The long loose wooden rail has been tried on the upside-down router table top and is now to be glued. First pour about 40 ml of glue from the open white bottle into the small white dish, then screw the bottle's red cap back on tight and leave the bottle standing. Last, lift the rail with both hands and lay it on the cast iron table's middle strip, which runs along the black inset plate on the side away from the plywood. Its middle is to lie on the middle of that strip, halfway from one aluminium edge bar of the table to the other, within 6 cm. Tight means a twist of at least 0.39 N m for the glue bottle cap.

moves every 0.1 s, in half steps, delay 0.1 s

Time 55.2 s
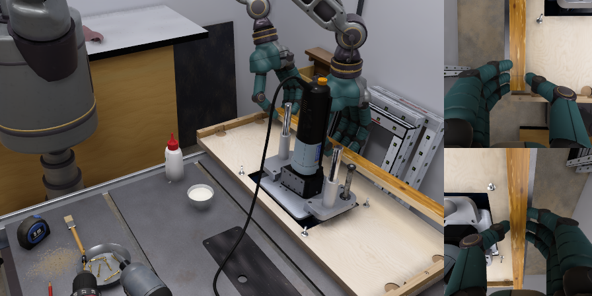C534 R587684523504600498585497553035t500467731i537530735m500530734r463530734e488536541 L552685579525590465415502447036t500532730i537475732m500468734r463469735e440547644

L497496504499498498500e503536526
Le502540529
Le501540527
L496494502500500500500e501544522
Le502548520
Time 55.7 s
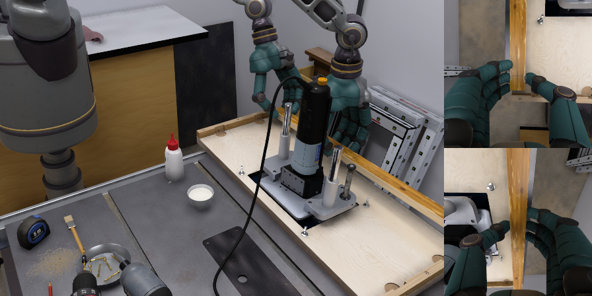C534 R587684523504600498585497553035t500467731i537530735m500530734r463530734e488536540 L552685579525590465415503447036t500532730i537475732m500468734r463469734e440554655

L496498502e498548522
Le498550522
R496490500 L496496502e498548517
R496478500 L497484504e499528510
R496464500 L496470502
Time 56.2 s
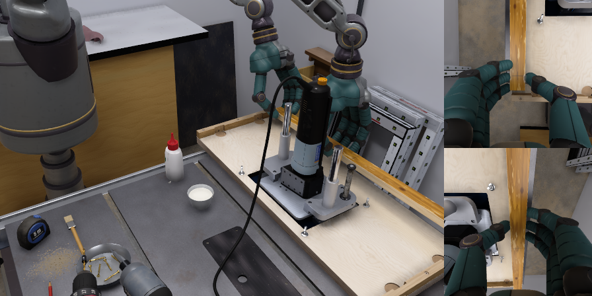C534 R587684523504600499585497553035t500467731i537530735m500530734r463530734e488536540 L552685579525590465415502447036t500532730i537475732m500468734r463469735e439561660

R493434499e495480507 L493440499
R491404496 L490410499
R486382496 L487386498
R483372493 L483376493
R485368492 L485372492e488438499
